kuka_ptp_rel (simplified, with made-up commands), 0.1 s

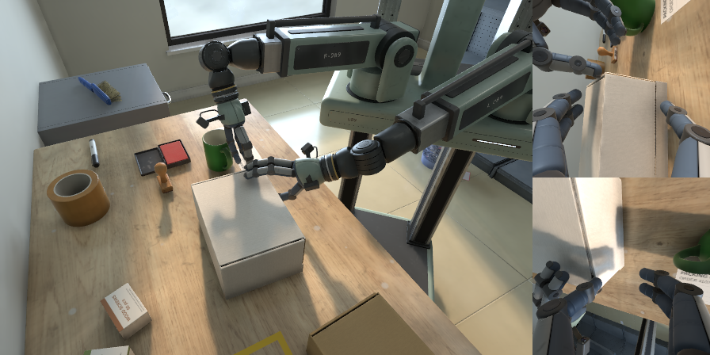R joints 52 94 26 25 -100 89, 385 -433 107, 24 35 -90, -68 -60 -42, 52, tips 0 -36 145, 12 33 146, -12 33 146. L joints -44 76 60 67 -33 -66, 438 -368 82, 21 -89 -41, -30 34 -89, 109, tips 0 64 146, 12 -62 147, -12 -62 147. Torso joints 670. Camera 977 -175 619, -71 -24 -67, -32 95 -1

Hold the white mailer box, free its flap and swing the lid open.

R: PTP_REL {A1 -0.13, A2 -0.37, A3 0.2, A4 -0.02, A5 0.39, A6 -0.03}
R: GRIP(49.8)
L: PTP_REL {A1 -0.02, A2 0.11, A3 2.6, A4 -0.17, A5 -0.03, A6 0.21}
L: GRIP(109.6)
